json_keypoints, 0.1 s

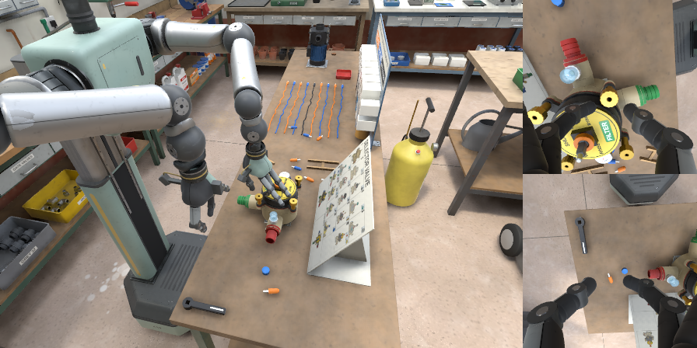R 452 -297 293, 0 0 -100, 0 100 0, 32, tips 0 -26 145, 23 102 129, 0 24 146, -23 102 129. L 522 -56 177, 0 0 -100, -94 35 0, 33, tips 0 26 145, 23 -103 129, 0 -25 146, -23 -100 131. Base. Camera 723 -735 857, -20 73 -65, 97 23 -5
{"right": {"points": [451.6, -297.3, 413.1, 452.0, -323.2, 293.0, 451.8, -271.0, 293.1], "thumb": [0.0, -26.0, 144.6], "index": [23.0, 102.2, 129.1], "middle": [0.0, 24.0, 146.3], "ring": [-23.0, 102.4, 129.1]}, "left": {"points": [522.5, -55.3, 297.3, 497.5, -46.3, 177.3, 547.3, -65.1, 177.3], "thumb": [0.0, 26.0, 144.5], "index": [23.0, -102.6, 129.2], "middle": [0.0, -24.9, 146.3], "ring": [-23.0, -100.3, 131.2]}, "base": [0.0, 0.0, 0.000]}

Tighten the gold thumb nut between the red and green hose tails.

{"right": {"points": [451.6, -297.4, 413.1, 452.1, -323.4, 293.0, 451.8, -270.9, 293.1], "thumb": [0.0, -25.3, 145.0], "index": [23.0, 102.3, 129.0], "middle": [0.0, 23.7, 146.2], "ring": [-23.0, 102.3, 129.0]}, "left": {"points": [522.7, -54.5, 291.5, 497.6, -45.7, 171.5, 547.4, -64.6, 171.5], "thumb": [0.0, 25.5, 144.6], "index": [23.0, -102.5, 129.4], "middle": [0.0, -25.0, 146.2], "ring": [-23.0, -102.7, 129.0]}, "base": [0.0, 0.1, 0.000]}
